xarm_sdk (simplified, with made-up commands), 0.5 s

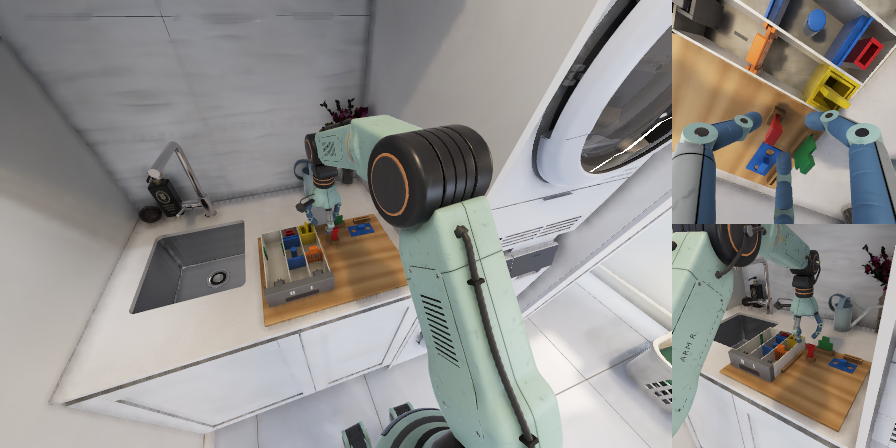R 562 53 116, 0 1 -100, 100 -1 0, 52, tips 0 -35 147, 29 17 146, -29 17 146. Base. Head -18 43. Camera 51 184 609, 69 -22 -69, -31 -95 0
arm.set_servo_cartesian([561.7, 53.3, 115.5, -179.8, -0.3, 89.4])
arm.set_gripper_position(314)
arm.move_thumb(0.0, -34.6, 146.5)
arm.move_index(29.4, 17.2, 146.5)
arm.move_middle(-29.4, 17.0, 146.3)
base.move(0.0, 0.0, 0.0)
head.move(-18.0, 43.5)

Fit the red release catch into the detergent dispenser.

arm.set_servo_cartesian([567.7, 24.7, 109.4, -179.8, -0.1, 89.2])
arm.set_gripper_position(312)
arm.move_thumb(0.0, -34.0, 146.4)
arm.move_index(29.6, 17.2, 146.4)
arm.move_middle(-29.6, 17.0, 146.2)
